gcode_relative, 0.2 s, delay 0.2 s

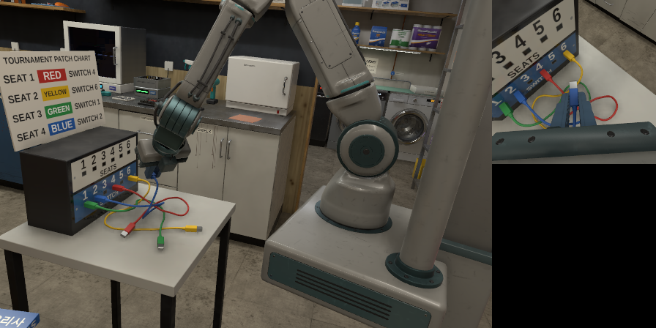R 525 124 122, 57 -28 -78, -43 -90 0, 13. Base. Camera -46 743 453, 43 -84 -33, -87 -48 10

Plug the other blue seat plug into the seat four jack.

G91 G1 X16.1 Y4.2 Z7.8 A0.3 B-0.2 C12.4 S0.0
